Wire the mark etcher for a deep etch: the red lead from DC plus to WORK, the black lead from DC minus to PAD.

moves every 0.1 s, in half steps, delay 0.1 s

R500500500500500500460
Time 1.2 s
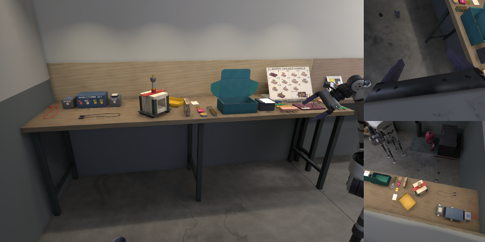C523 R660601511438571533499457590110e733642486

R485514499503496497460
R463534497508492493460e498512501
R440558497513484487500e503514497
R427572496519478481460e505512496
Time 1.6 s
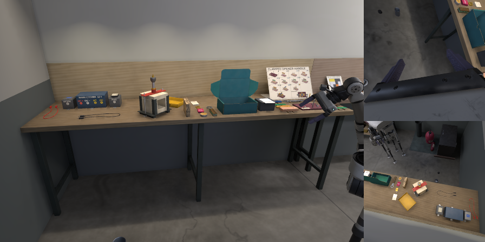C523 R653608511439572534492452588093e733644486

R417580496521472480460e495510504
R414582495521470480460e471524522
R414582495520470479460
R412582495520470479460
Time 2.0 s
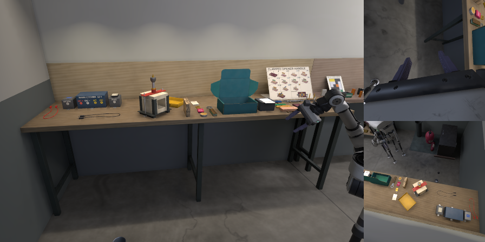C523 R634626510444576533465443574047e728648490

R413582493521470480500
R414582495519470481500
R414582495519468481500e452518526
R414582495519468481500e449514525
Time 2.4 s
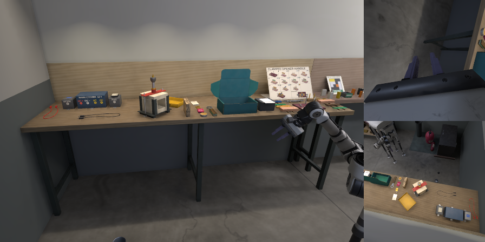C523 R618641509447579532445440558029e718653496

R414582495519468481500e449514525
R414582495517466482500e445516524
R415582496517466482500e442514523
R412580495516466484500e442512521
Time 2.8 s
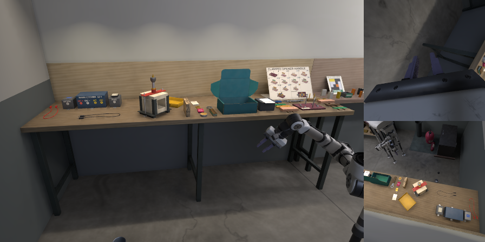C523 R598661508451582529424444532029e706656501

R412580495516466484500e439510520
R415582496516466484500e436512517
R415582496516466484500e434512515
R413582497517466486500e430512512
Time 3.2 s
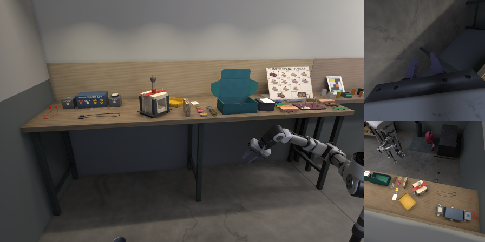C523 R582675507454584527414450509029e693658504

R413580497517464486500e430510510
R415580496515464487500e427506507
R417578498515464487500e432506505
R423572498515464489500
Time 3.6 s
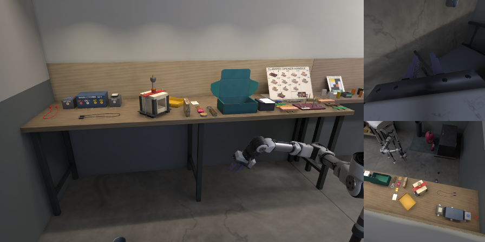C523 R565692506455586525411459481029e678660506

R434562498516464491500
R445552499518464490500
R463534502523454486500
R482514502530438484500e487464506
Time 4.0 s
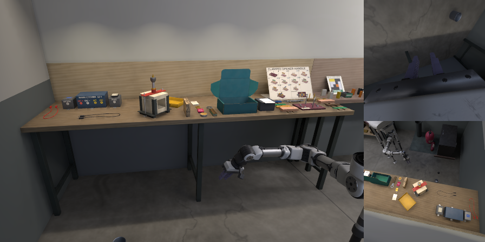C523 R553703506456587523417471452029e668660506

R496500501540422481500e501450508
R502498499545412477500
R502500499549406476500e502448506
R500500500548406474500
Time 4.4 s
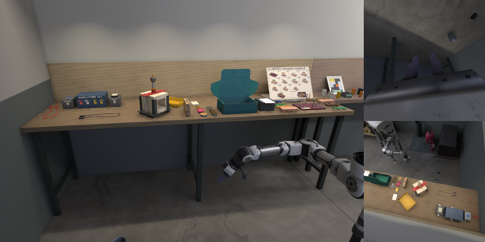C523 R553703506455587523458503409029e668650507

R501500502548404474500e497442503
R500500500548404474500
R503500501551404475500
R499498498551404475500e495448497
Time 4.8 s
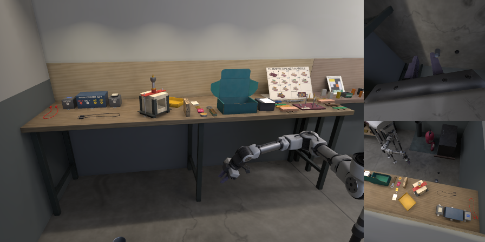C523 R553703506456587523526537411029e667639508

R500500500550404473500
R500500500548404474500
R500500500548404474500e492456494
R500500500549404476500
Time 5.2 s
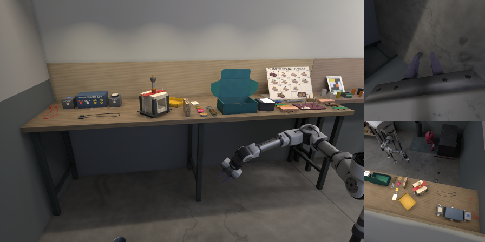C523 R553703506456587523583549473029e665630507

R500500500551404475500e487458492
R502502499549404476500
R500500500543416477500e489462491
R500500500534432482500
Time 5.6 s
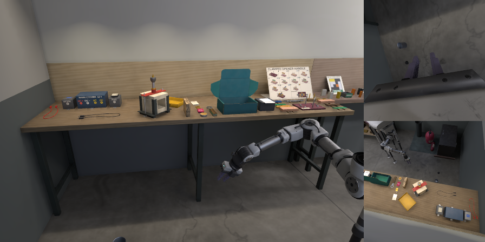C523 R553703506456587523587535536029e663622505

R500498500523456488500
hold
R500500500
hold
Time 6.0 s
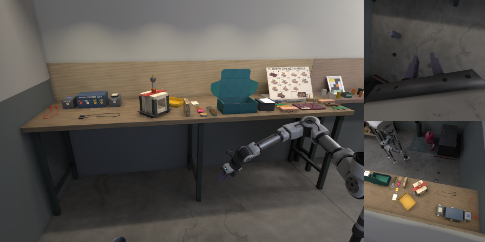C523 R553703506456587523579526555029e662619504

R500500500500500500500
R500498500
R500492500
R500484500e500482500
R500474500e498472501
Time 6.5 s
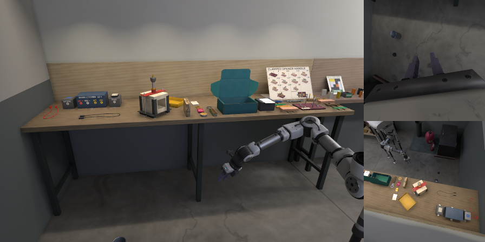C523 R553701506456587523579526555029e663618504

R500466500e498464501
R500464500e500462500
R500454500e500454500
R500446500e502450499
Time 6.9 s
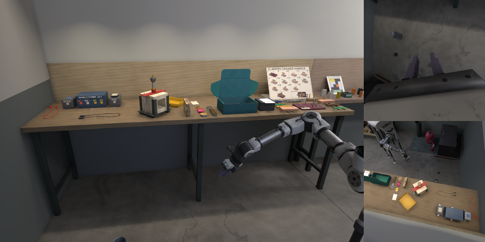C523 R553692506456587523579526555029e662610504

R500442500e502448499
R500446500e502450499
R500452500e500452500
R500454500e500452500
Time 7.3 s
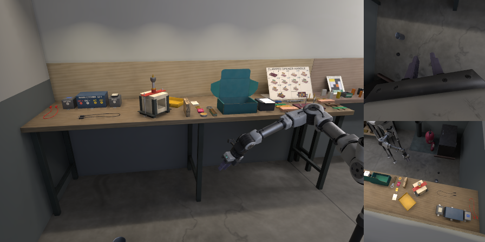C523 R553681506456587523579526555029e663600504

R500454500e500452500
R500454500e500452500
R500454500e500454500
R500452500e500454500
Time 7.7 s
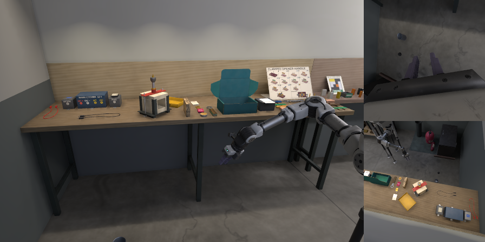C523 R553673506456587523579526555029e663590504

R500454500e500454500
R500454500e500454500
R500456500e500456500
R500454500e500456500
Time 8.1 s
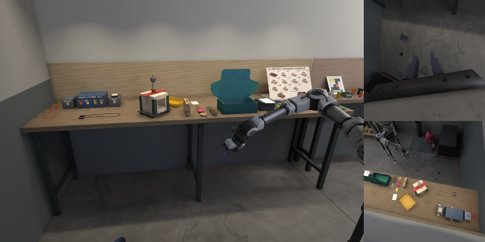C523 R553662506456587523579526555029e663580504

R500456500e500456500
R500458500e500456500
R500458500e500456500
R500458500e500456500
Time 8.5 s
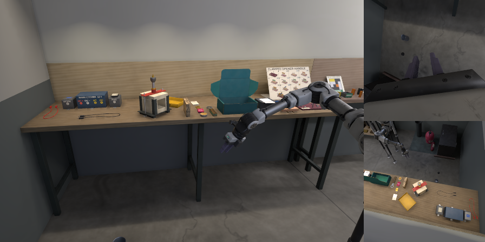C523 R553655506456587523579526555029e663571504

R500454500e500456500
R500454500e500456500
R500454500e500454500
R500456500e500454500
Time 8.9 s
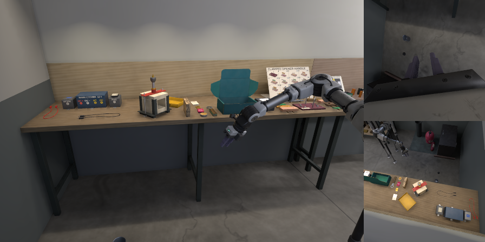C523 R553645506456587523579526555029e663562504

R500456500e500454500
R500454500e500454500
R500456500e500454500
R500456500e500456500
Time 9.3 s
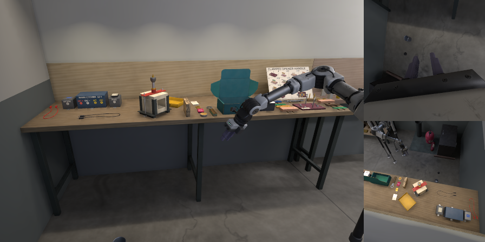C523 R553636506456587523579526555029e663553504

R500458500e500458500
R498458501e500458500
R500460500e500458500
R500464500e498460501
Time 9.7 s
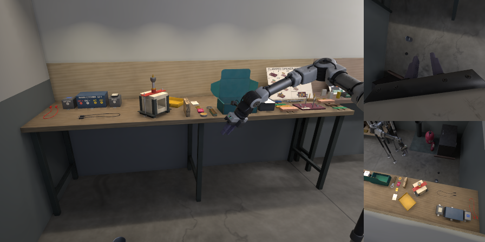C523 R553627506456587523579526555029e662544504

R500470500e499466503
R500480500e496478501
R500490500e500488500
hold
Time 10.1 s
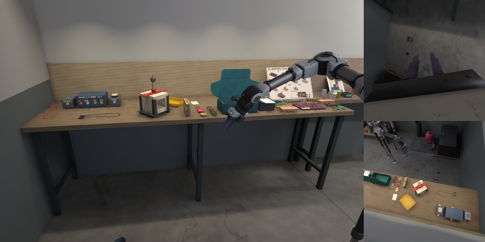C523 R553623506456587523579526555029e662539504

hold
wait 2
B502500500
B506499501
B510497501
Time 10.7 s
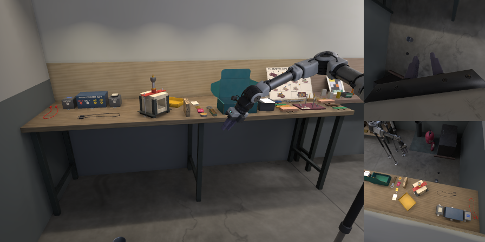C523 R553623506456587523579526555029e661539505

B515496502
B520495502
B525494503
B529493504
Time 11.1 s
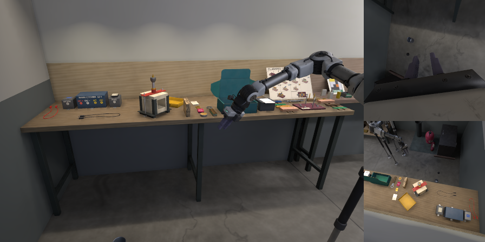C523 R546623509456587523579526556029e654539509

B533492505
B537491505
B542490505
B546489505
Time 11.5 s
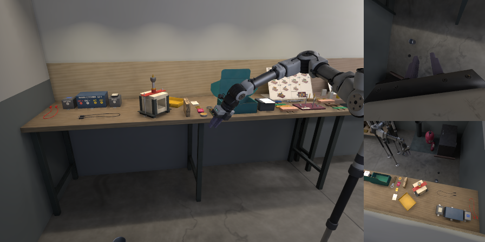C523 R533623515455587522578526557029e640539517

B549488506
B552487507
B556486507
B560485507
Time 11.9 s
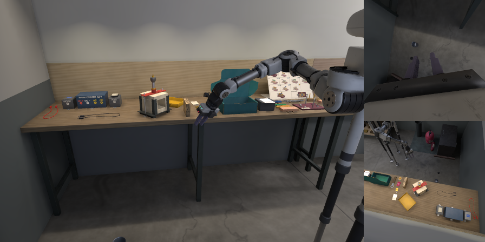C523 R514623523455587522577526558029e620539527

B563485507
B565484508
B567484509
B570483509
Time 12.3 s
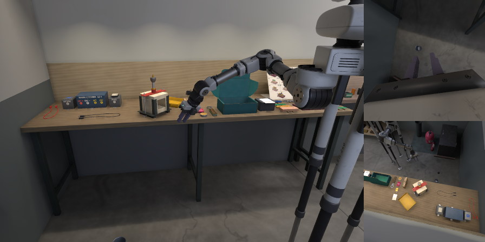C523 R489623534454587521576526560029e595539541

B572483509
B574482509
B575482509
B576482509
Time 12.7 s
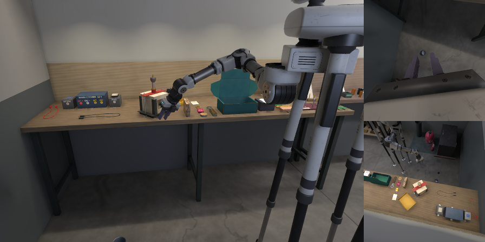C523 R461623545454587519574526562029e566539555

B577482510
B578481510
B578481510
B578481510
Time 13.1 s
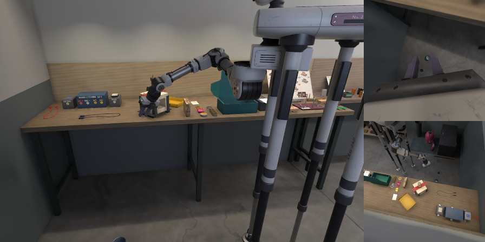C523 R430623556453587518573526564029e535539569

B578481510
B577481509
B576482509
B575482509
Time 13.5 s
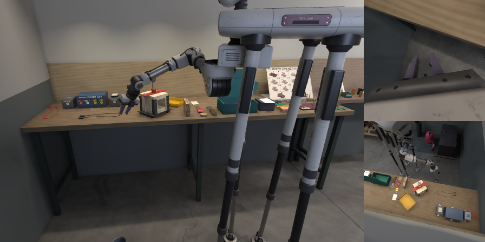C523 R399623567453587517571526566029e504539582

B574482510
B573482509
B571483509
B568484508
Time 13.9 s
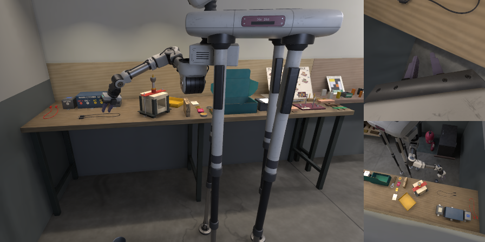C523 R369623576453587516569526568029e473539594

B566484508
B563485508
B561485508
B557486507
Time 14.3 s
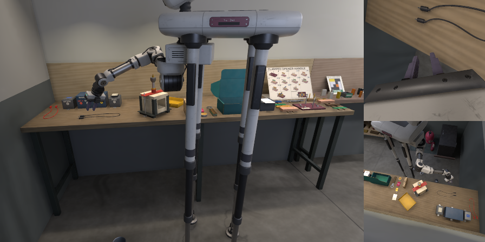C523 R342623583452587514567526569029e447539603

B554487507
B550488506
B547489506
B543489505
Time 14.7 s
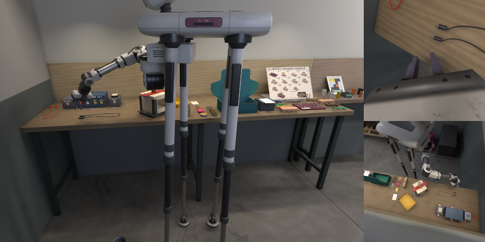C523 R320623589452587514566526571029e425539611

B539490505
B534491504
B530493504
B526494503
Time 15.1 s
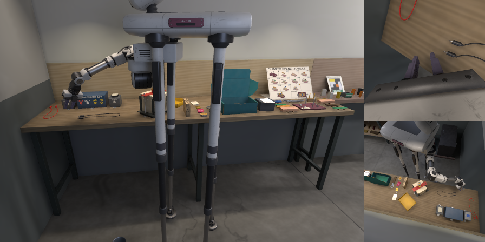C523 R305623593452587513565526571029e410539616

B522495503
B517496502
B512497502
B507498501
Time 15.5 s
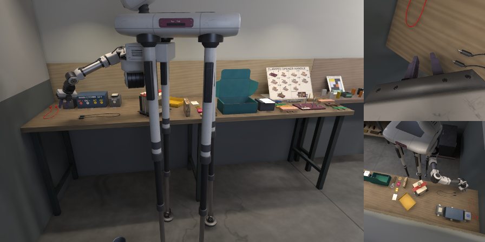C523 R296623594452587513565526572029e403539618

hold
hold
hold
hold
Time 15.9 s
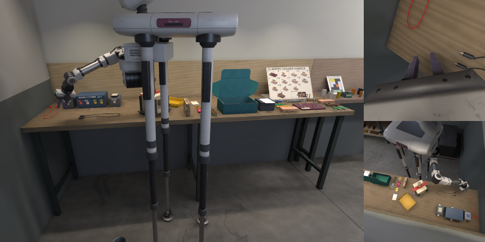C523 R295623595452587513564526572029e402539618

hold
R473504507506488500500
R446506516510476499500
R427512520514468498500
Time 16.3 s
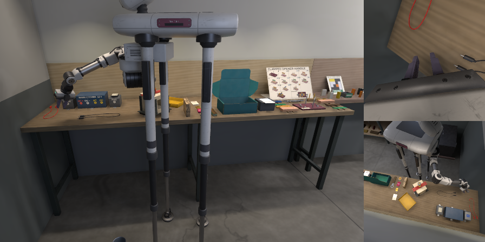C523 R288624597451586511557522580029e399541617

R423516521516466499500
R422520519516464499500e447532480
R422524519516462499500e444538476
R426530518516462499500e446546476
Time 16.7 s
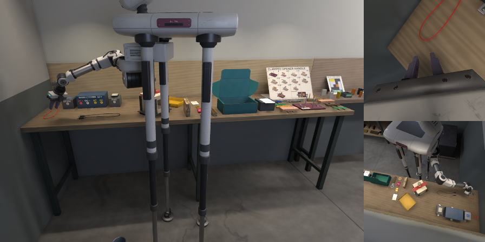C523 R272628601450586508534511593029e388548613

R430534517516464499500e451548474
R442536515515468499500
R453538511513474500500
R468534506511480501500
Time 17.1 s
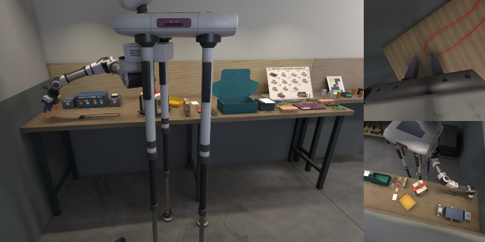C523 R262635603449586505515503599029e378558608

R482526502506488500500
R492512501503494501500
R498504501
hold
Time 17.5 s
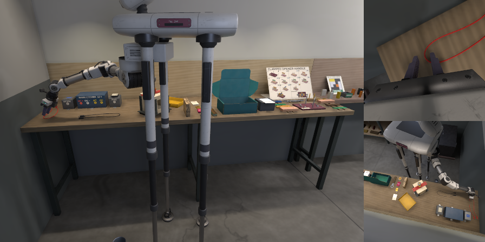C523 R260638603449586505509500600029e376561606

hold
R494512500500498500500
R489524499
R487532498500498500500
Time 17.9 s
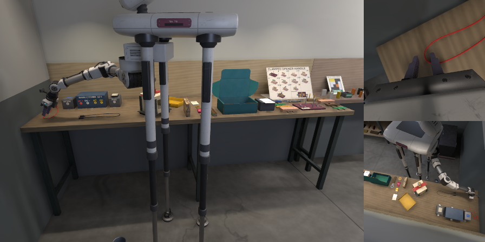C523 R259641603449586504508500600029e375564606

R489528497
R494522500
R496516501
R498510501
